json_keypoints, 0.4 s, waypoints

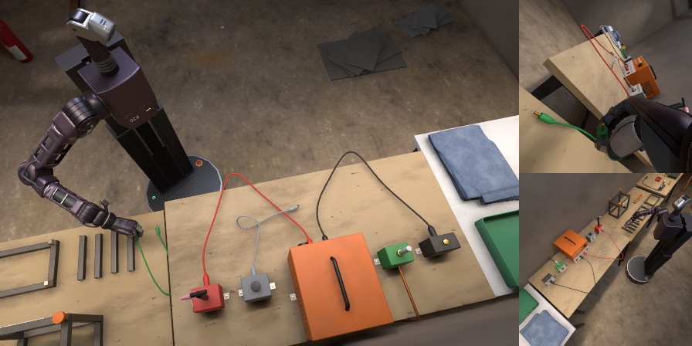R 382 -304 912, 28 -11 -96, 66 75 10, 9, tips 11 29 104, 20 49 105, 5 51 105, -8 35 47, -18 35 42. Base. Camera 981 -124 2123, -35 27 -90, 67 74 -3
{"arm": {"points": [348.9, -290.7, 1026.9, 372.5, -314.7, 910.9, 391.4, -293.1, 913.8], "thumb": [11.0, 28.5, 103.7], "index": [19.7, 49.0, 105.0], "middle": [4.9, 50.9, 104.9], "ring": [-8.1, 35.0, 47.3], "little": [-18.3, 35.2, 42.4]}, "base": [0.0, 0.0, 0.000]}

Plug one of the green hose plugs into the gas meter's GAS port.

{"arm": {"points": [380.4, -285.3, 1070.0, 387.3, -308.0, 951.9, 404.8, -298.3, 952.8], "thumb": [14.4, 48.4, 95.7], "index": [17.8, 38.6, 101.0], "middle": [4.8, 41.3, 99.7], "ring": [-9.1, 36.0, 46.3], "little": [-17.8, 34.5, 42.9]}, "base": [-0.1, 0.1, 0.000]}
